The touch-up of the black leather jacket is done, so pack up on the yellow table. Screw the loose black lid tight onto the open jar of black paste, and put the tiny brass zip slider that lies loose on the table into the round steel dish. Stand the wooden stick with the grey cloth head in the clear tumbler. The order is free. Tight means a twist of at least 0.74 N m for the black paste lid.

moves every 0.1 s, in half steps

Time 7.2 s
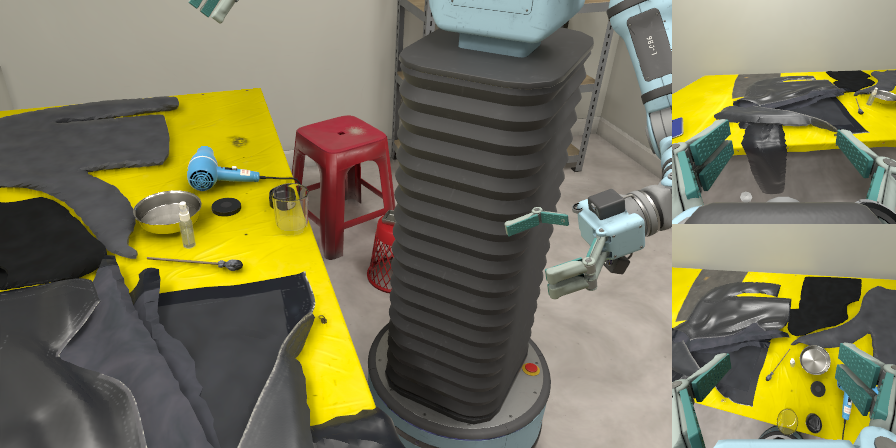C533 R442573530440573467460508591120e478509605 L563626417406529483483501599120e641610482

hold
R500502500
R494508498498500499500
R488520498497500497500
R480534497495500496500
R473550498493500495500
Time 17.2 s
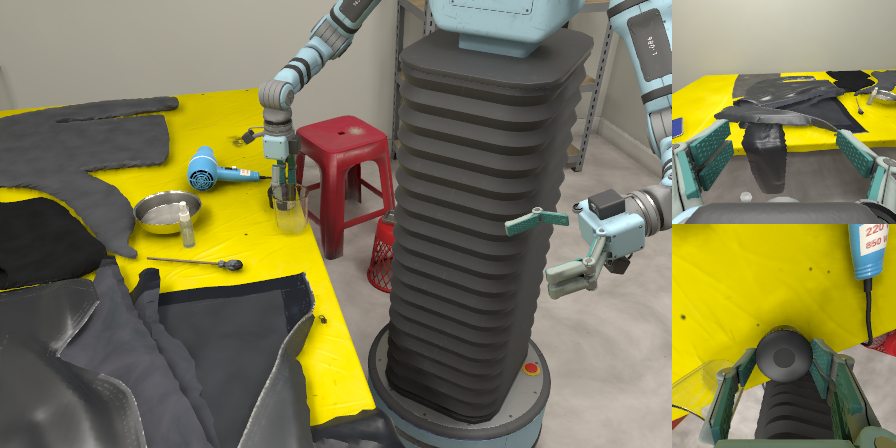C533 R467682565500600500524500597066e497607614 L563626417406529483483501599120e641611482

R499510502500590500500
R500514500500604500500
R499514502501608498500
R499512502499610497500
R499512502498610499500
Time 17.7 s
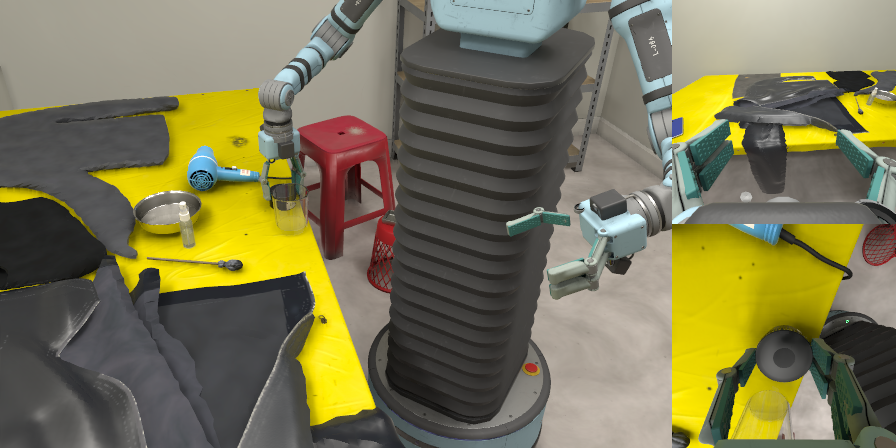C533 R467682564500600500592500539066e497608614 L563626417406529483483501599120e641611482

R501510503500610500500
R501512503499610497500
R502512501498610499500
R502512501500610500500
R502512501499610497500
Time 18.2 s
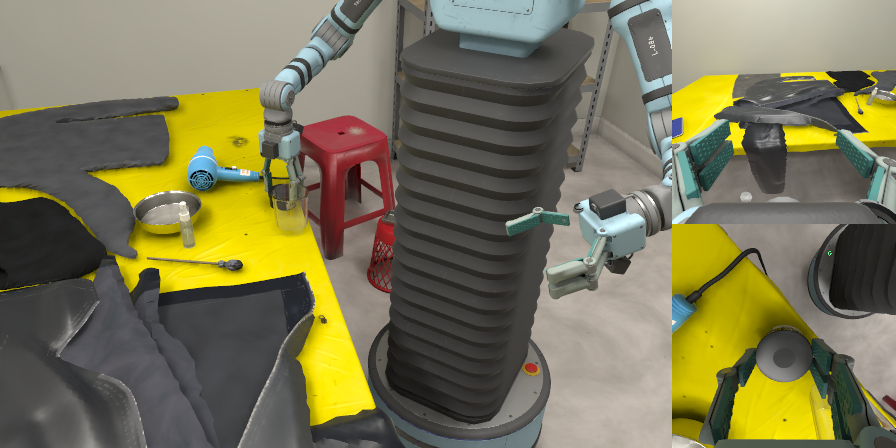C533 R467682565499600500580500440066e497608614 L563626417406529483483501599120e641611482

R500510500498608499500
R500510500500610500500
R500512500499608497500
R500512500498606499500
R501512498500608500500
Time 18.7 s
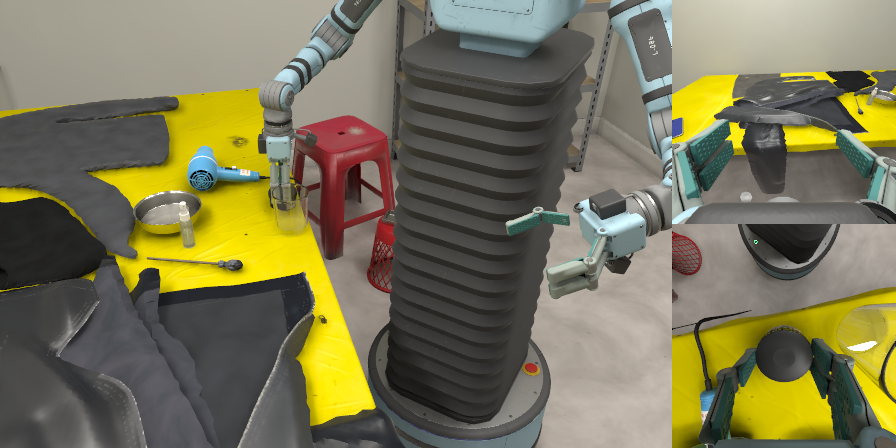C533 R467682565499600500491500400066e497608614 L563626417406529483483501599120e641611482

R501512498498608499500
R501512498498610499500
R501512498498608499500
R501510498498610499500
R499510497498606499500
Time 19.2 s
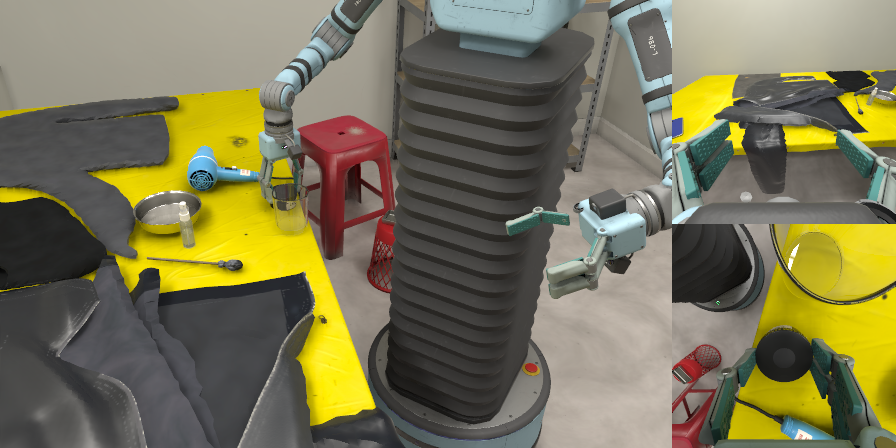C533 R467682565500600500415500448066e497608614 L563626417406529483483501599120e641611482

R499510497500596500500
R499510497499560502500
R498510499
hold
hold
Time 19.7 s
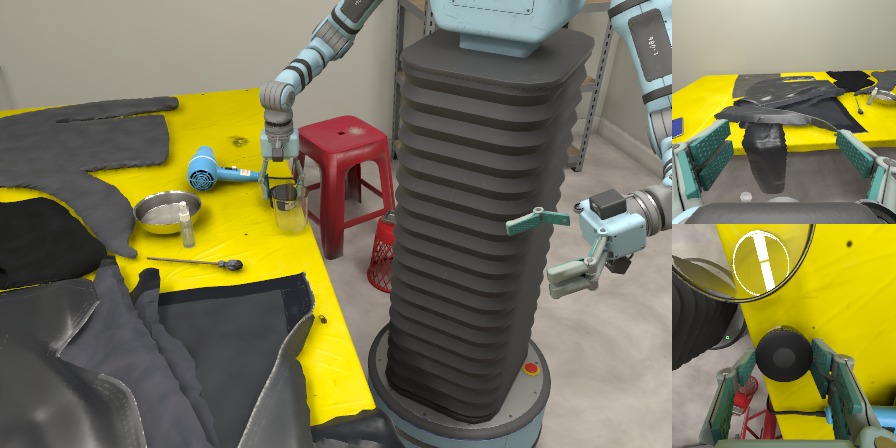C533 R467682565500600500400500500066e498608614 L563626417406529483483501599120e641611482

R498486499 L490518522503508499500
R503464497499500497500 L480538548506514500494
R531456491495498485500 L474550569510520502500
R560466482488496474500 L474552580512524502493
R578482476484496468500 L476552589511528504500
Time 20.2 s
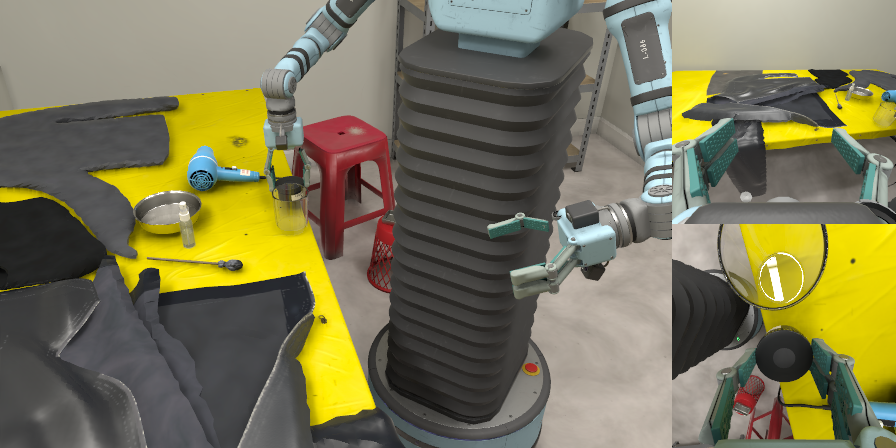C533 R474675562508600496400508499066e494603618 L558636430404528498496495600110e637615486

R582496471483496466500 L477548594510530506496
R581498469482496463500 L475542598512530509500
R579496468481496465500 L477536600511528511496
R576492465481498467500 L478528603512528513500
R570486463481500467500 L480522604511528515496
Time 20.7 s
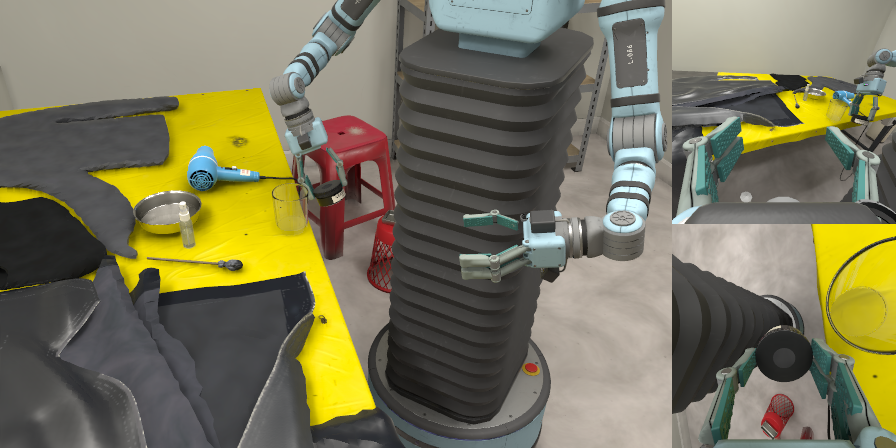C533 R495674554537591481407537493066e499607617 L551647457405518525522486596101e630620495

R566482457479500466500 L483516605510530519500
R561480453478502468500 L485510606511528521496
R555476446478502468500 L487502606513526522500
R550472442477502470500 L490498599510524523500
R545468438475502469500 L493494585509522523497
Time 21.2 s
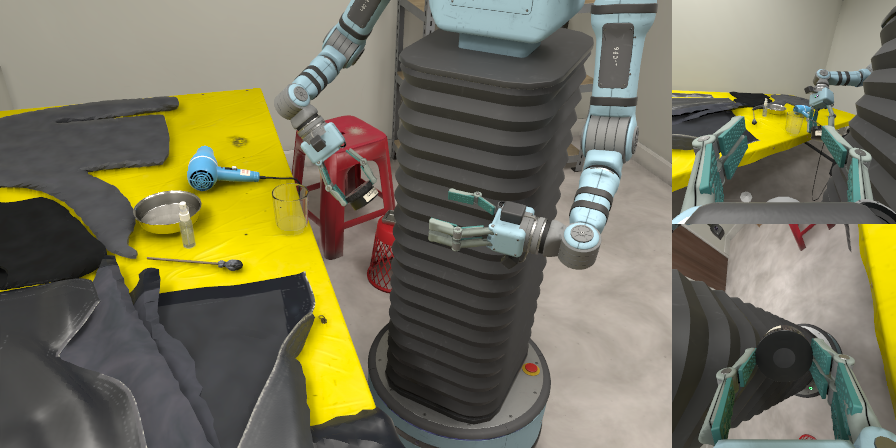C533 R510669542559573466420558485066e505613612 L547649483411498545545484588093e623624506

R540466436475504469500 L497492565508516518500
R537460431475502469500 L499494536505510510500
R534456427475502471500
R533452425474500473500
R530450426474500473500 L501500498
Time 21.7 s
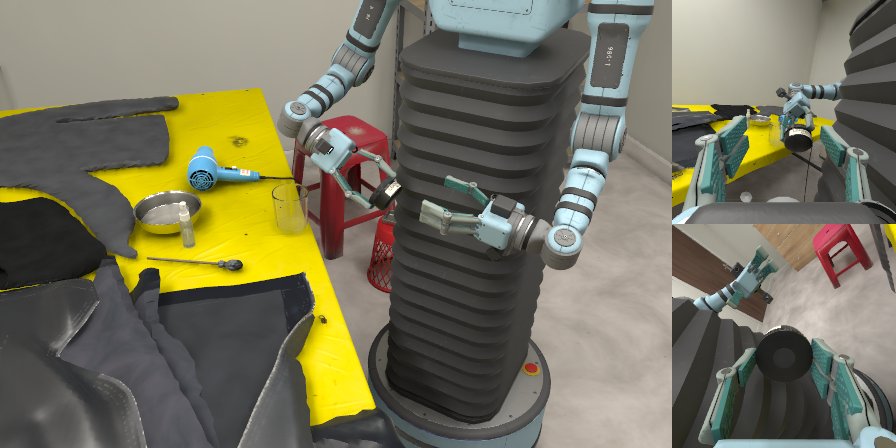C533 R521658522576542451440574470066e510620599 L546648494416486553555486583090e620625509

R527448429476498474500
R525446435476498474500
R520452448478498479500
R514462463484498485500
R507478481490500492500
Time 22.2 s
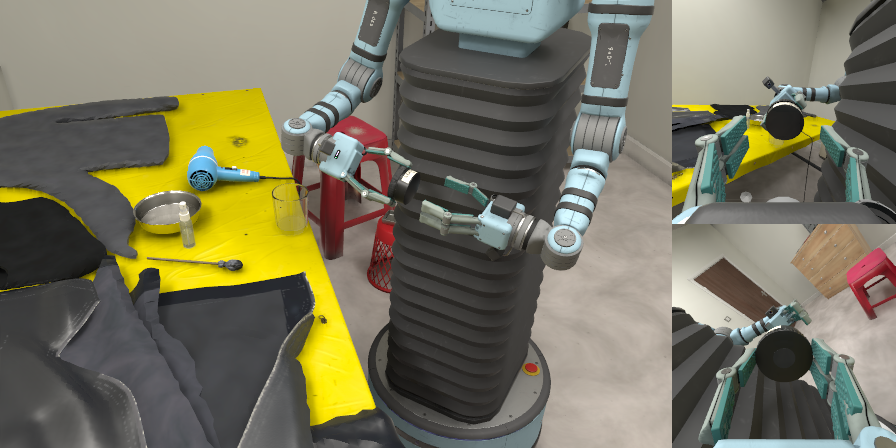C533 R527645507583515447456577454066e513624585 L546648494416486553555486582090e620625509

hold
R500500500
R500500500
hold
L497500501500500500497
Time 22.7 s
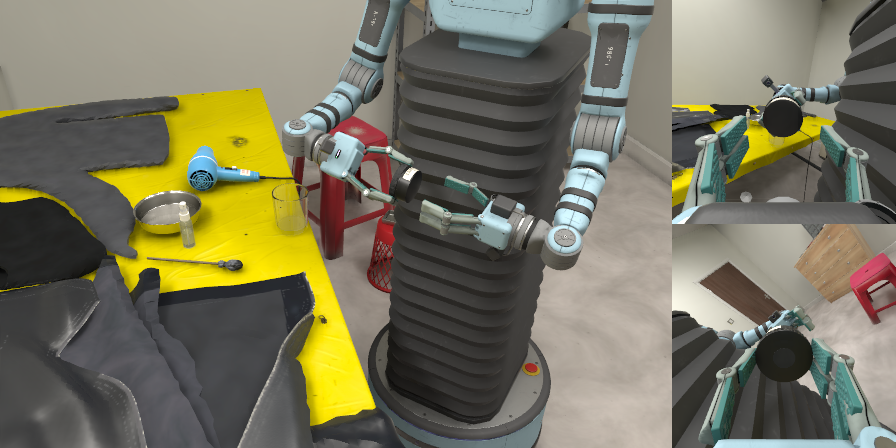C533 R527645506583514446457577453066e513624585 L546648494416486553555486582090e620625508

L486498509
L470494516
L461492524
L458492527500502500500
L466494521
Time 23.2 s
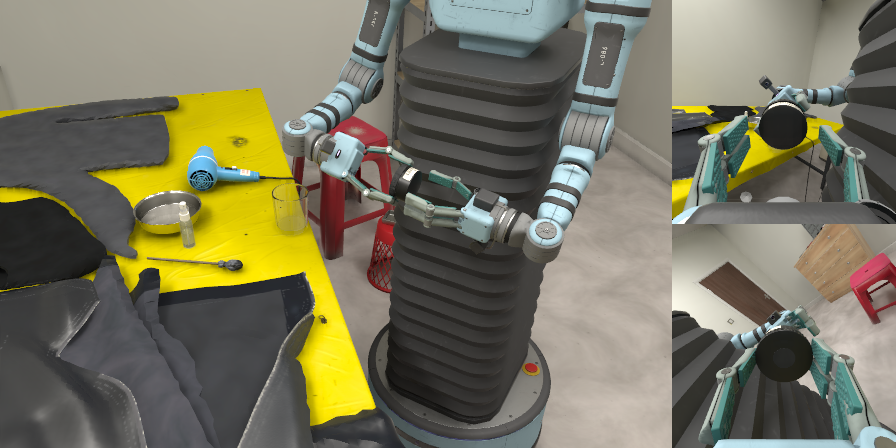C533 R527645506583514446457577453066e513624585 L538646499417486554555486582087e615625512

L475496514
L488498508
hold
hold
L500500500500500500460
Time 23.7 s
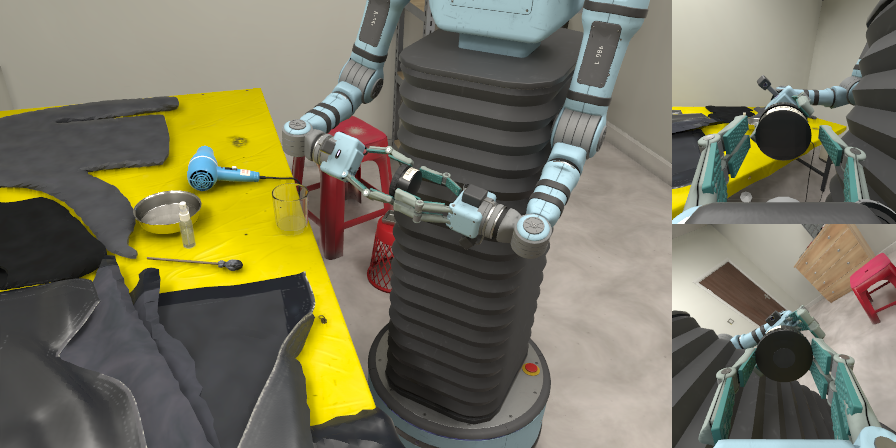C533 R527645506583514446457577453066e513624585 L535646501417486554555486582087e612625514

L500500500500500500460
L500500500500500500462
hold
hold
hold
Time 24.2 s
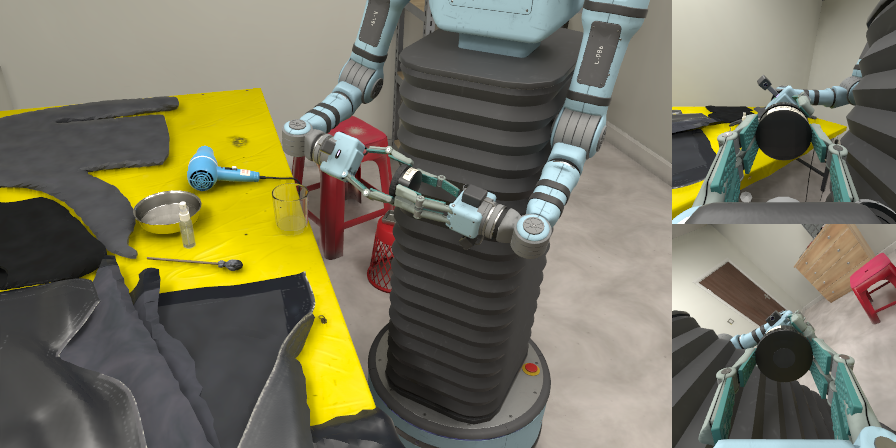C533 R527645506583514446457577453066e513624585 L535646501417486554555486582063e612625514

hold
hold
R500500500508500497500
R500500500514502491500
R500500500518502487500
R500498500520504488500
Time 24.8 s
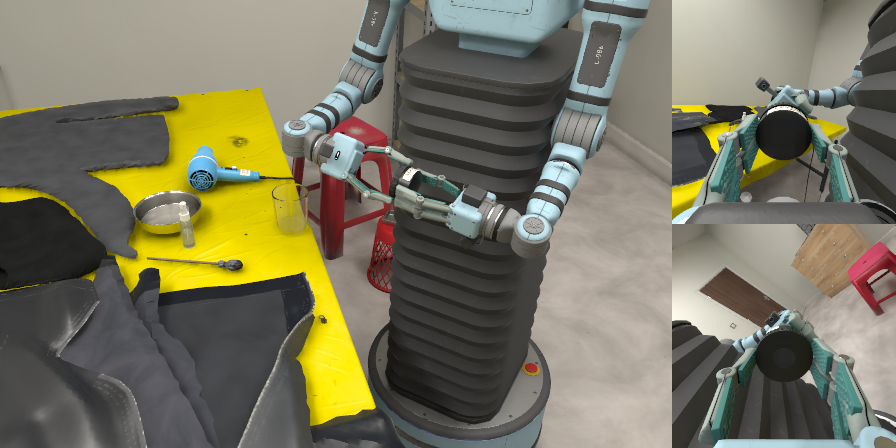C533 R527645506584514447461583461066e513624584 L535646501417486553555484582063e612625514

R500498500520504488500
R500500500520504486500
R500500500520502486500
R500500500520502488500
R500500500514502491500
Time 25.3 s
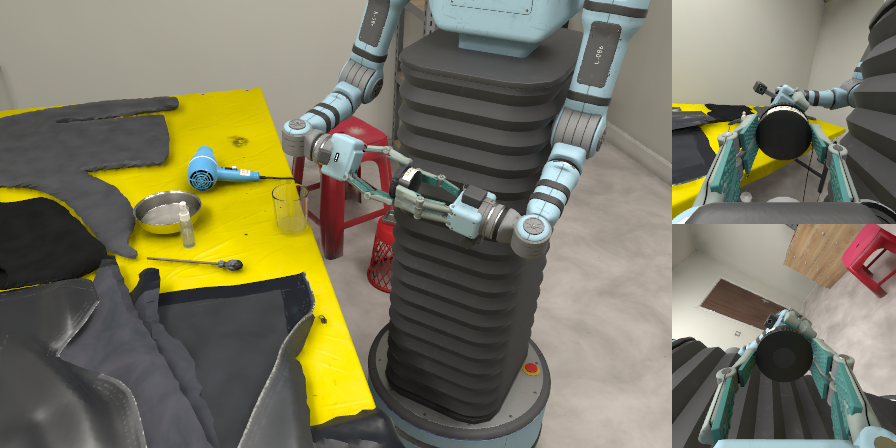C533 R527645506584514447468591474066e513624584 L535646501417486553555482582063e612625514

hold
hold
L500500500497500503527
L500500500500500500500
hold
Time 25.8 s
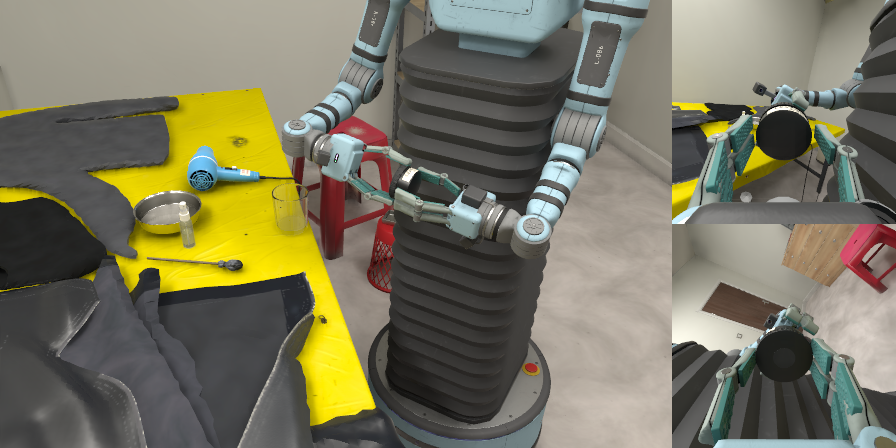C533 R527645506584514447470592477066e513624584 L535646501417486553555482581077e612625514

R497498503 L504500500
R484498515501500503500 L520502488
R469504531502500505500 L536506473498500499500
R470524551510500512500 L538516461492502493500
R479542567517500522500 L531524452485504484500
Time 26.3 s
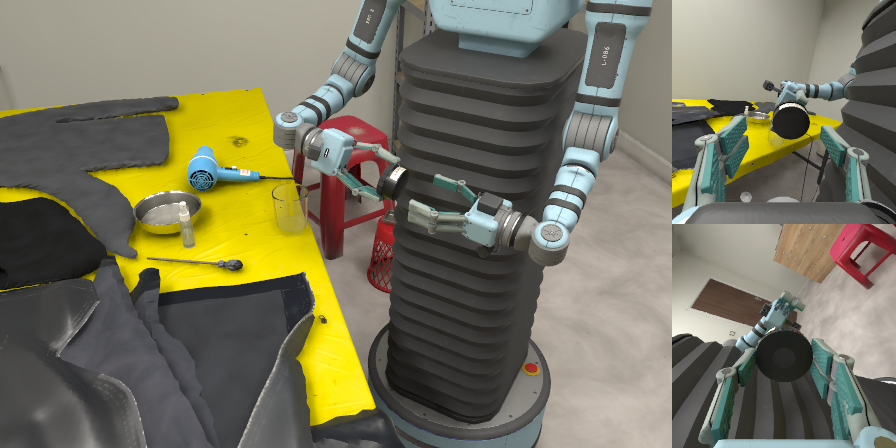C533 R521648514582523447463591482066e509622590 L542648494417491555555483582090e616625509

R487550574522500526500 L515528450481504478500
R488550577522498528500 L500528451478504474500
R487546574522496528500 L494524448476502474500
R482540568522494528500 L495522445474500473500
R476538564521492529500 L498520439474498473500
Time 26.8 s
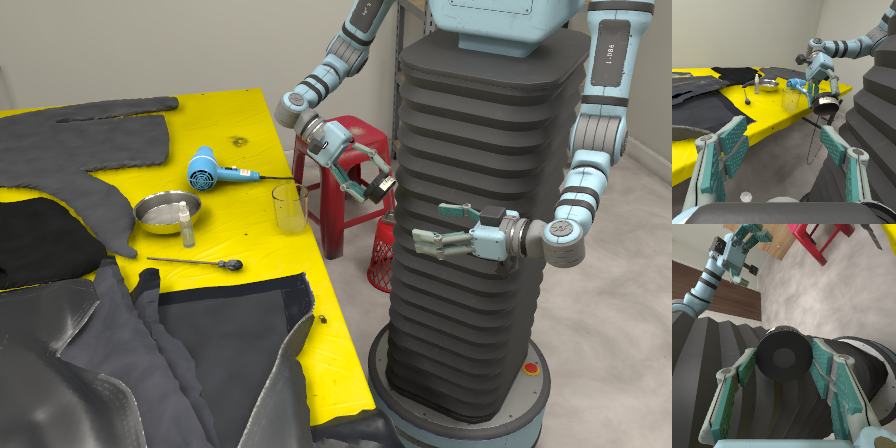C533 R517661534572554457440580499066e506616607 L542655480420523555554488583090e616622498

R469536559520492531500 L500518434474496473500
R462534554520494531500 L503516430473494475500
R455532549518494531500 L504512427473492475500
R450528547521492529500 L507508426473492475500
R443524542520494531500 L509504420473490475500
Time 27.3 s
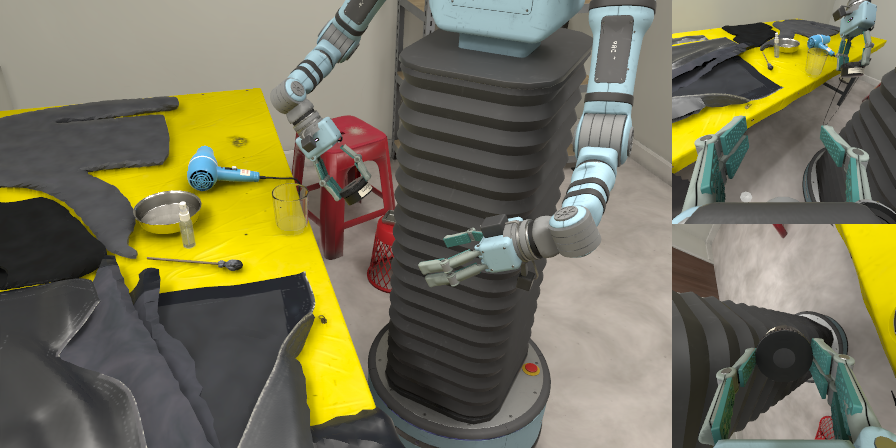C533 R505669548555579473419559507066e501610615 L544659460426553542548497588090e613617489

R437522540517496534500 L511498416473488477500
R436518538517496534500 L513494417472488479500
R431514536517496534500 L517488412472486479500
R428510532518496532500 L518484415474486479500
R424504531517496534500 L518480413474484479500
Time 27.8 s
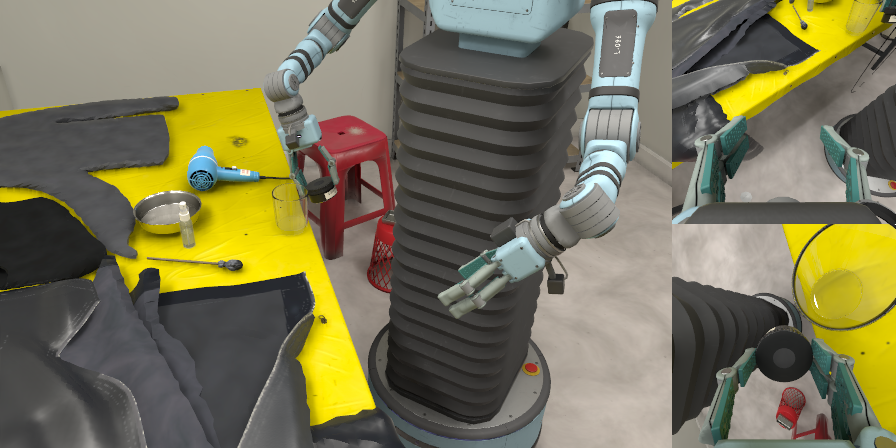C533 R487673558529595488405531511066e496605617 L548656437436574519538510592090e612612481

R422500530514498535500 L522474410473482481500
R420500529514498535500 L524468409470482482500
R422504526512498535500 L526462409470482482500
R442524518509498527500 L527458414472482483500
R466544511506498517500 L527456418473482486500
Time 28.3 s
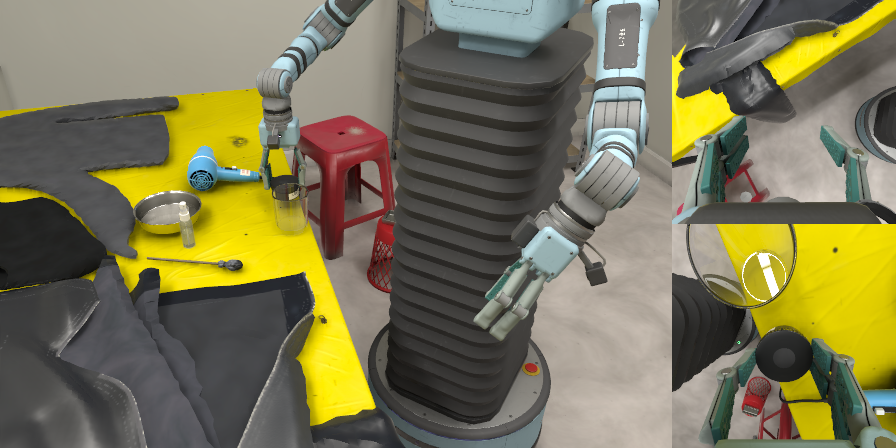C533 R468677564503600499401503511066e493603617 L555646412448585489526528593090e610605473

R485542505 L526458426475484488500
R496530500502500505500 L525462441480486490500
R503516499 L515476467488490493500
hold
hold
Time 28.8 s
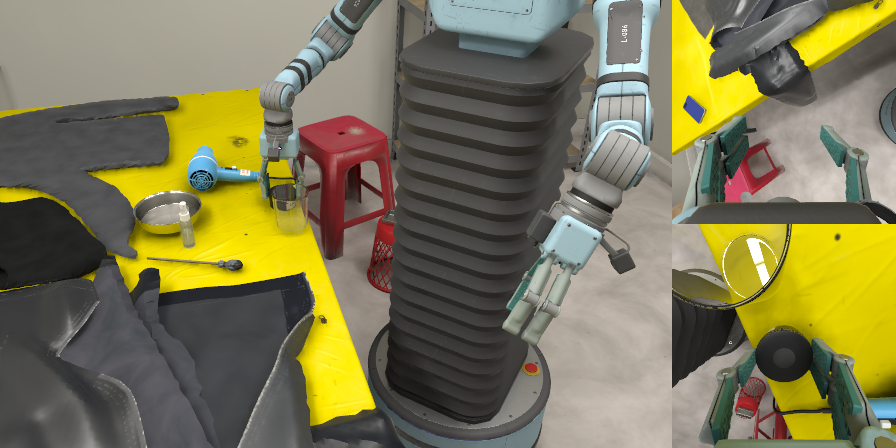C533 R467682565500600500401500510066e497608614 L559640402455585475520537591090e610602470

hold
hold
hold
R500500500500500500512
hold
hold
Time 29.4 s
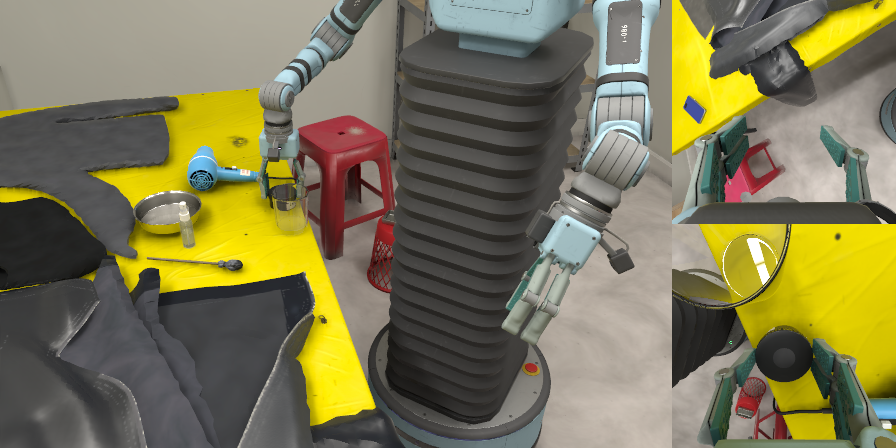C533 R467682565500600500401500510075e497608614 L559640402455585474520538591090e610602470

hold
R498486499
R497464497
R498442489499492502494
R495426474502480507500
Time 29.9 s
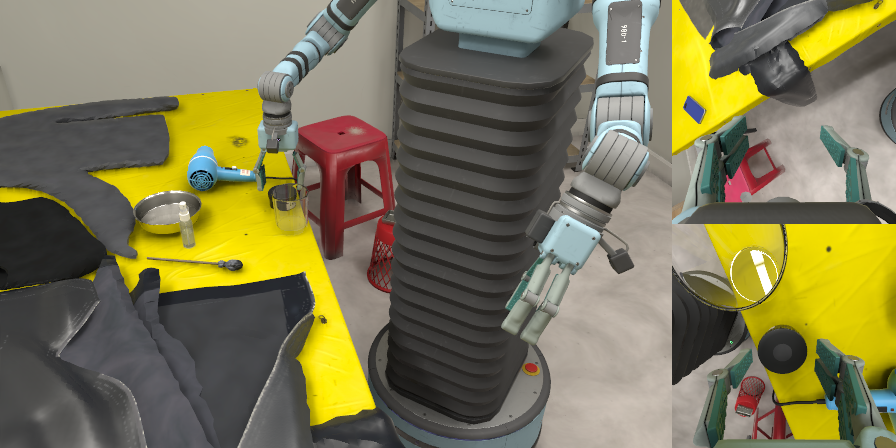C533 R467675563499600500400499508076e494604616 L559640402455585474520538591090e610602470

R491420462502472511489
R485424456503470514500
R480438441503474514493
R474456422497482514500
R474476405491492512497
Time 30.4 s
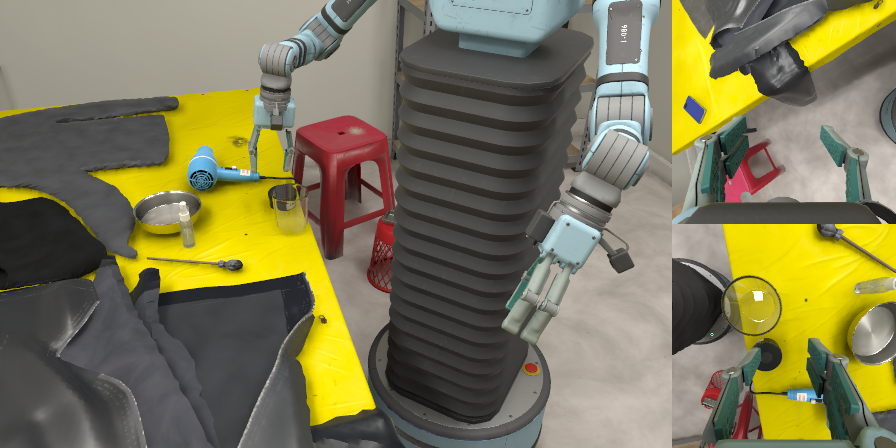C533 R462657549486599499402486485058e491607606 L559640402455585474520538591090e610602470

R484496397489498506500
R498508394488500504497
R508512394489502500500
R520512392490500498500
R528506393491496496500
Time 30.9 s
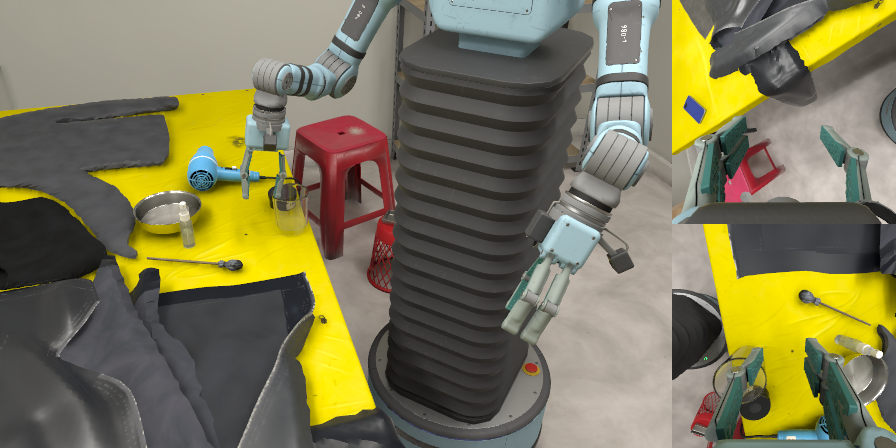C533 R461659521485598490402484486052e500618576 L559640402455585474520538591090e610602470

R535500398491492496496
R540494400493490497500
R544488401494488498500
R550480403494486498500
R552476409496484499496
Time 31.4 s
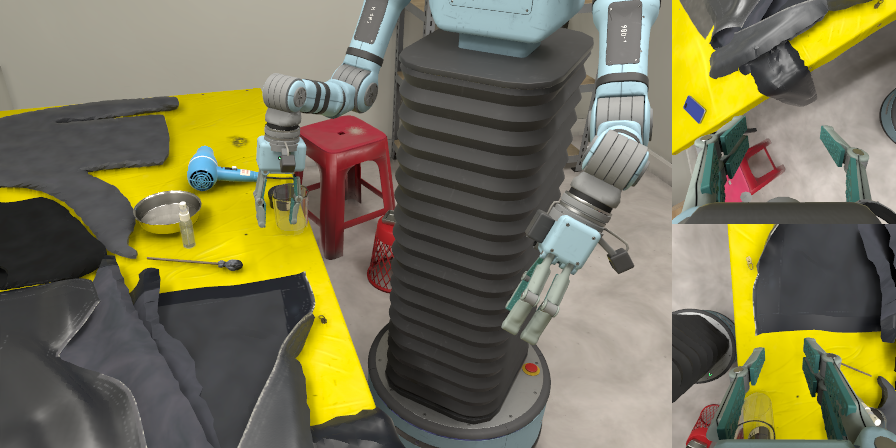C533 R472657494490598485403487478048e509617552 L559640402455585474520538591090e610602470

R556472410496482499500
R557468417496480499500 L500500500
R560462420497480501500
R554464431497482501500
R547466443497482501500
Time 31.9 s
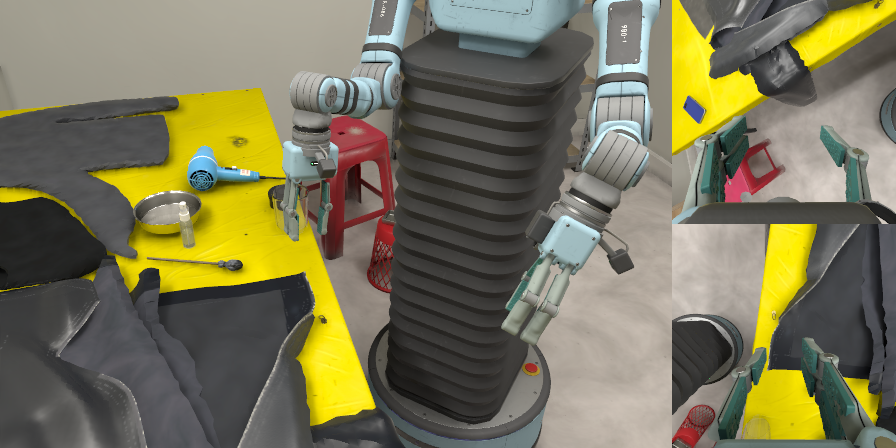C533 R487648472493598482409487461044e519608533 L559640402455585474520538591090e610602470

R533476463497488501497
R515488482
hold
hold
hold
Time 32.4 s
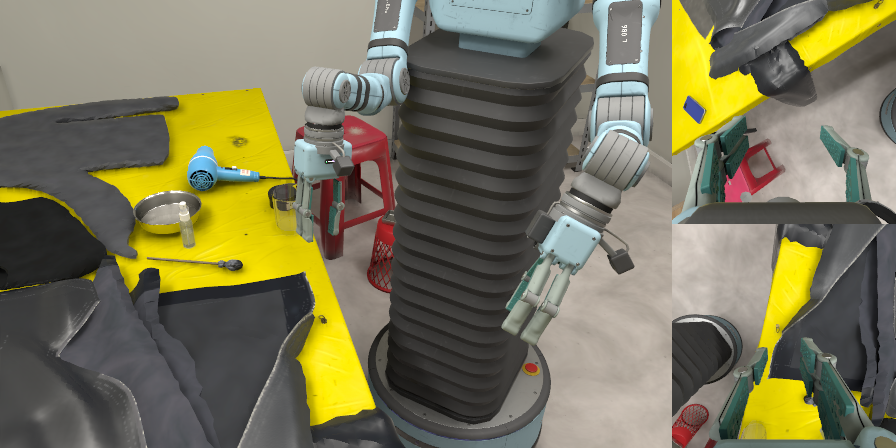C533 R491645467493598481411486457041e522605530 L559640402455585474520538591090e610602470

hold
hold
R502504501 L500504500
R499516502e500516500 L500514500e500514500
R499530502e500534500 L500530500e503532499
R499546502e500546500 L499546502e502546501
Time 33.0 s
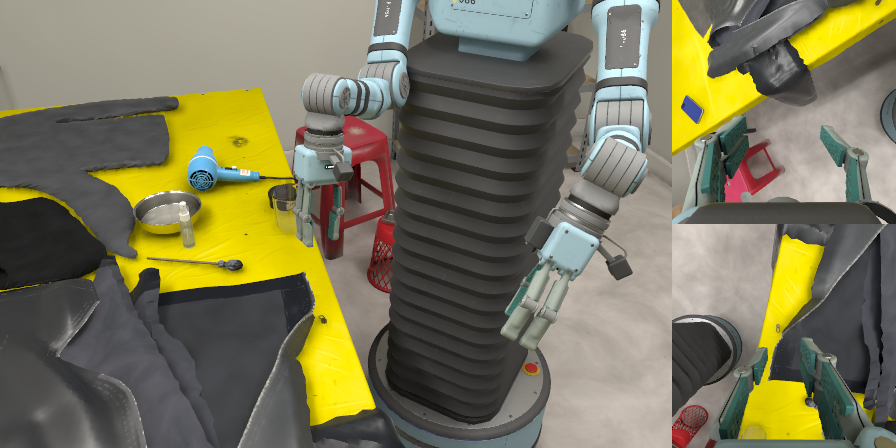C533 R492649468494598481411486457041e522609530 L559643402455585474520538591090e610605470

R500554500e501546503 L500554500e502546501
R500548500e499542502 L500548500e502542501
R500538500e500540500 L500538500e502540501
R500536500e500540500 L500536500e501540498
R500538500e500540500 L500538500e501540498
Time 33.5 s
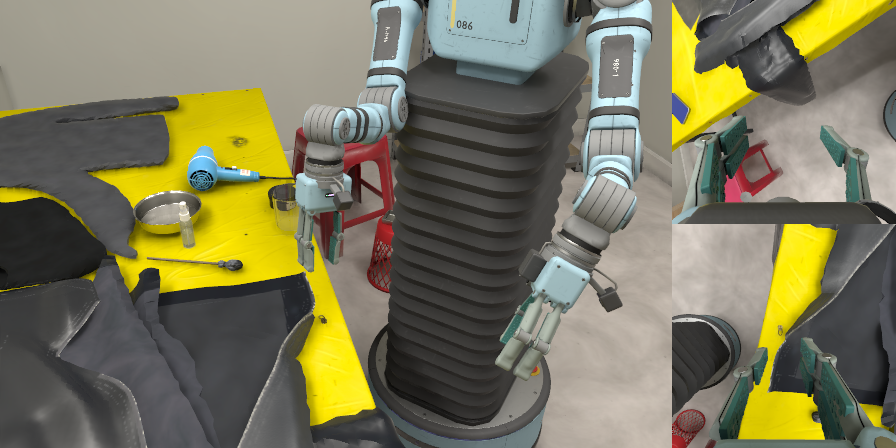C533 R491662467494598481411486457041e522620530 L559656402455585474520538591090e610617470

R500540500e500542500 L499540502e502542501
R500538500e500542500 L500538500e502542501
R500530500e501540498 L500532500e501540498
R500516500e499528497 L500516500e501526496
hold
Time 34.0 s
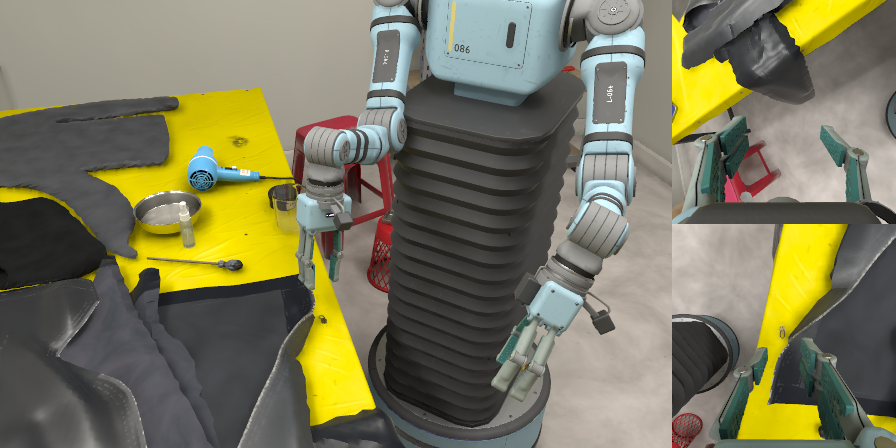C533 R491671467494598481411486457041e522631530 L559665402455585474520537591090e610628470

hold
hold
hold
R501504498500500500493
R504514484499500497500
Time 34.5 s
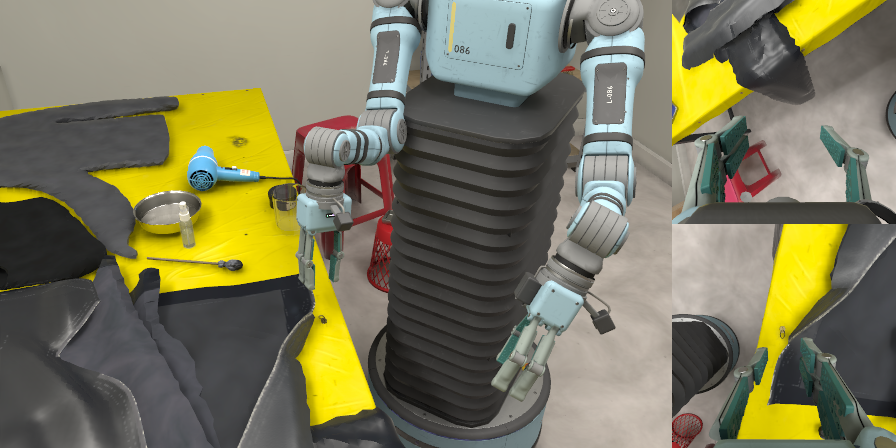C533 R492671467494598481411486457037e522631530 L558665402455585474520538591090e610627470

R509526471498500493487
R512536457499502491500
R513540449497502490493
R511546455495502492500
R506544472
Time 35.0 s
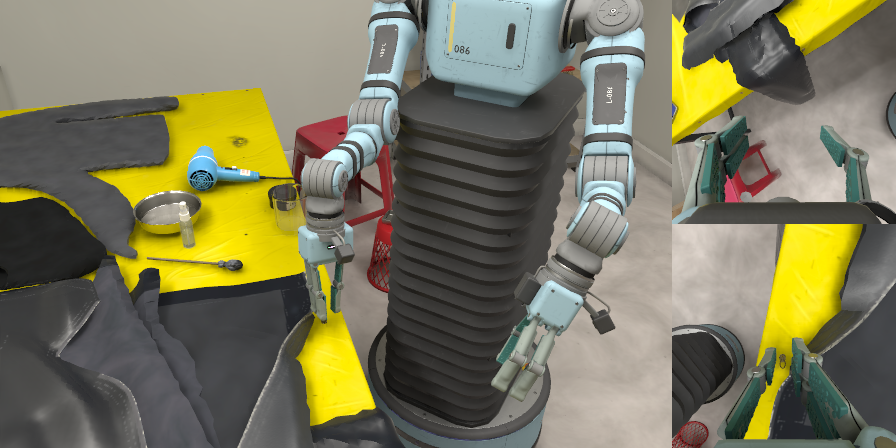C533 R494680457500598481410492458019e517622523 L558665402455585474520538591090e610628470

R503536486496500499500
R501526498
R495514507500500500500
R491506514504502500500
R492504514506500500500
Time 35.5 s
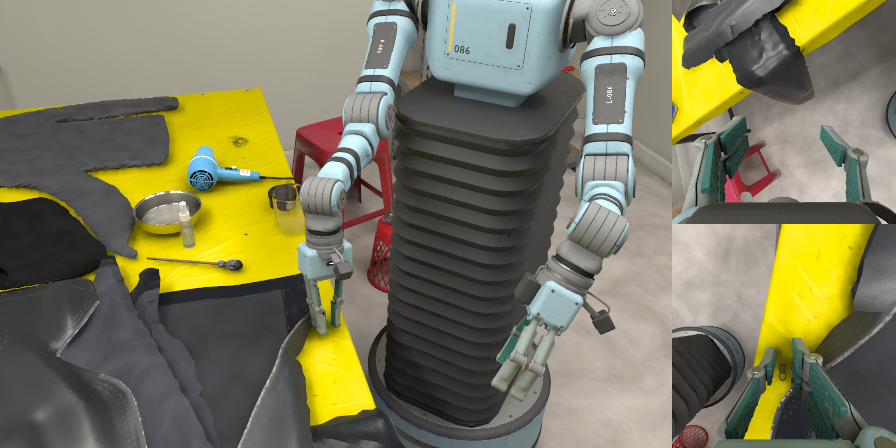C533 R494687456501598481409493458019e514619522 L558665402455585474520538591090e610627470

R493504512506500500500
R494504510
R496504511
R497504507502500501500
L499498502
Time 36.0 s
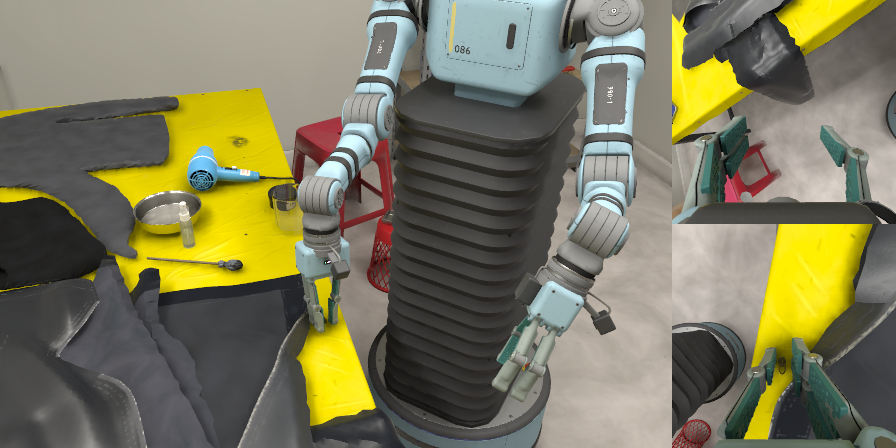C533 R493687458501599484409494458019e514619522 L559665402455585475520538591090e610627470

R499504504
R499504504503500499500
R499504504503500499481
hold
hold
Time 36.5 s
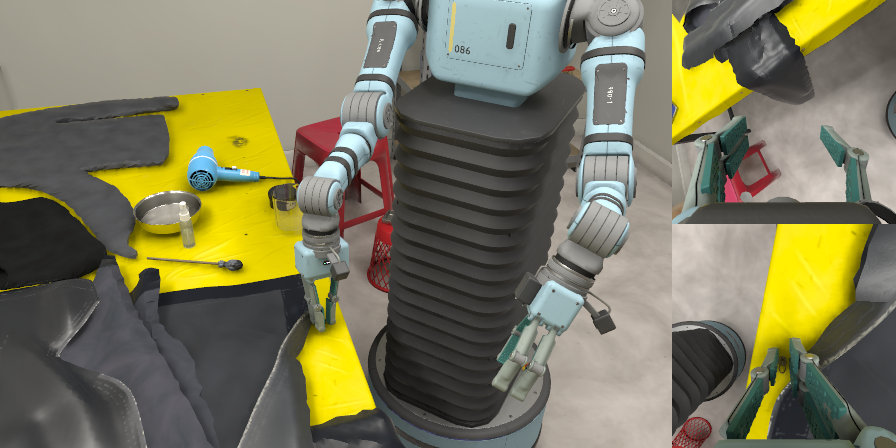C533 R493688458501599485410495458009e513618521 L559665402455585474520538591090e610628470

hold
L500500500
hold
hold
R502478501
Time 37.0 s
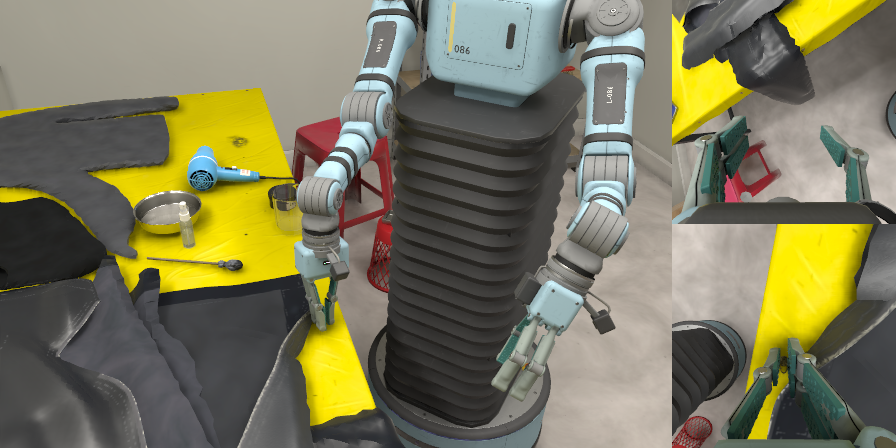C533 R493687458501599486409495458009e513618521 L559665402455585474520538591090e610627470

R497454503
R474444518498502499500
R450454535498502499500
R429480550497502501500
R416504562497502501500
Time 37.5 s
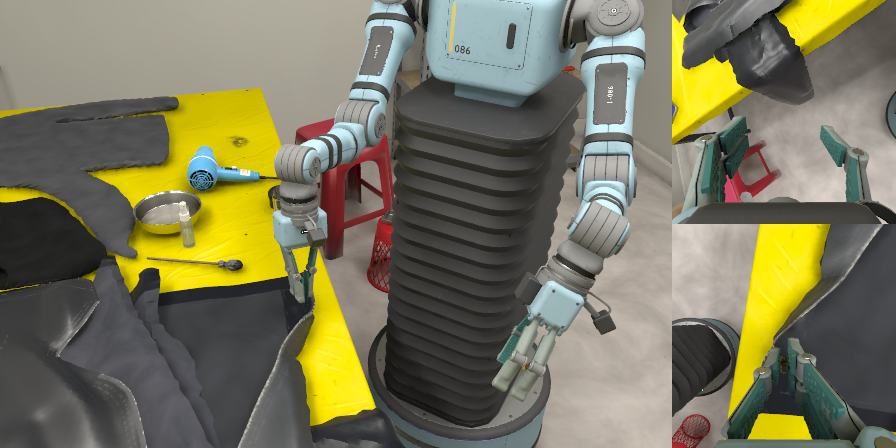C533 R481677466500598482409493459009e511625528 L559665402455585475520538591090e610627470

R413512570497500503500
R418510574495496507500
R423504578496494509500
R425498583496492509500
R428492586498490512500
